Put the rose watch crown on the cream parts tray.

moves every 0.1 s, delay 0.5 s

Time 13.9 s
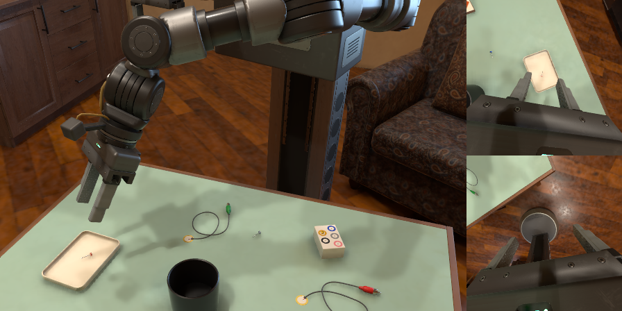C532 R461577492500600500418500557110e412500529 L442617392459587471442500582050e529539418

done
